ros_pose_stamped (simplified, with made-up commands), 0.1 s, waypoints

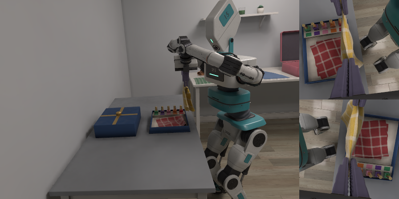R 296 -124 298, 6 13 -99, 92 -38 0, 4. L 350 4 300, -15 -37 -91, -92 38 0, 2. Base. Camera 966 1265 648, -27 -92 -29, -95 31 -8
right_pose: {position: {x: 0.2965, y: -0.1238, z: 0.2983}, orientation: {x: -0.829, y: -0.556, z: -0.058, w: 0.037}}
right_gripper: {position: 0.0044}
left_pose: {position: {x: 0.3499, y: 0.0035, z: 0.3002}, orientation: {x: 0.544, y: -0.813, z: 0.115, w: 0.172}}
left_gripper: {position: 0.0017}
base: {forward: 0.0000, left: 0.0000, turn_left: 0.000}

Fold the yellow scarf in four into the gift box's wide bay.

right_pose: {position: {x: 0.2970, y: -0.1246, z: 0.2787}, orientation: {x: -0.828, y: -0.556, z: -0.059, w: 0.038}}
right_gripper: {position: 0.0066}
left_pose: {position: {x: 0.3508, y: 0.0028, z: 0.2808}, orientation: {x: 0.549, y: -0.810, z: 0.116, w: 0.170}}
left_gripper: {position: 0.0000}
base: {forward: 0.0002, left: 0.0001, turn_left: 0.000}
